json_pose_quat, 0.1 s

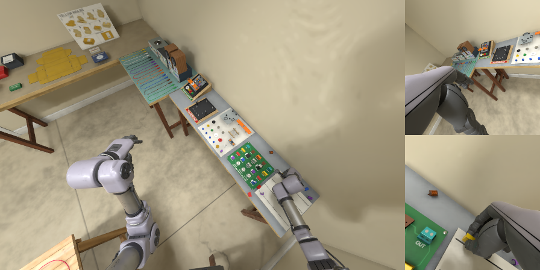R 311 -530 51, 1 -1 -100, 50 -87 1, 4, tips 15 37 124, 21 55 125, 5 55 125, -11 40 60, -27 38 55. L 427 264 373, 6 6 -100, -99 15 -5, 96, tips 15 12 123, 26 -105 124, 5 -106 125, -16 -106 122, -40 -102 103. Base. Head -6 64. Camera 221 -6 930, 43 -4 -90, -10 -100 0
{"right": {"position": [0.311, -0.530, 0.051], "rotation": [0.004, 0.966, 0.258, 0.003], "gripper": 0.004, "thumb": [0.015, 0.037, 0.124], "index": [0.021, 0.055, 0.125], "middle": [0.005, 0.055, 0.125], "ring": [-0.011, 0.040, 0.060], "little": [-0.027, 0.038, 0.055]}, "left": {"position": [0.427, 0.264, 0.373], "rotation": [0.045, -0.651, 0.758, 0.002], "gripper": 0.096, "thumb": [0.015, 0.012, 0.123], "index": [0.026, -0.105, 0.124], "middle": [0.005, -0.106, 0.125], "ring": [-0.016, -0.106, 0.122], "little": [-0.040, -0.102, 0.103]}, "base": [0.000, 0.000, 0.000], "head": [-0.099, 1.122]}

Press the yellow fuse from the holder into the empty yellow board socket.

{"right": {"position": [0.324, -0.518, 0.068], "rotation": [0.008, 0.966, 0.259, 0.002], "gripper": 0.000, "thumb": [0.017, 0.053, 0.118], "index": [0.020, 0.046, 0.122], "middle": [0.005, 0.047, 0.122], "ring": [-0.011, 0.042, 0.058], "little": [-0.027, 0.038, 0.053]}, "left": {"position": [0.428, 0.265, 0.373]}}
